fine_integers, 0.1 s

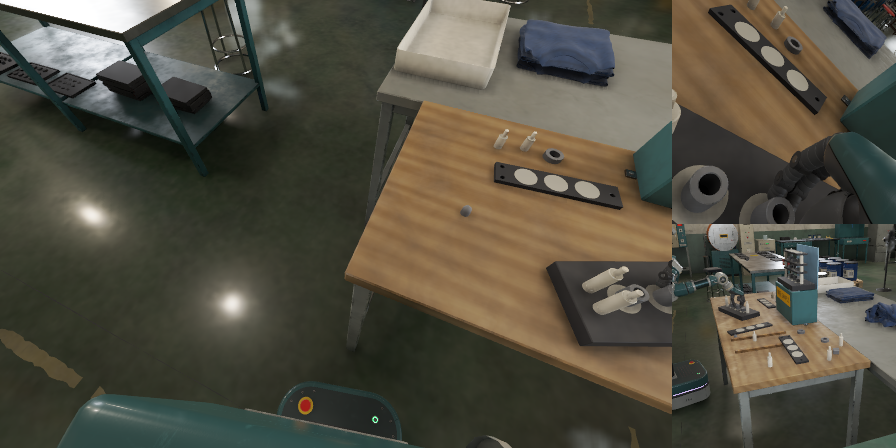R 373 -505 55, -2 1 -100, 100 1 -2, 19, tips 15 28 124, 24 62 125, 7 60 125, -10 42 56, -22 41 51. Base. Camera 120 6 503, 54 10 -83, 17 -99 0
37281,-50520,5532,-22006,-22155,154,1874,1513,2761,12394,2377,6236,12497,654,6034,12483,-1006,4235,5611,-2165,4121,5079,0,0,0

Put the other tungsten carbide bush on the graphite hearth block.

37209,-50543,5371,-21999,-22149,177,374,1613,3561,12194,2277,5836,12397,655,5634,12283,-1018,4258,5585,-2090,4038,5149,0,5,0
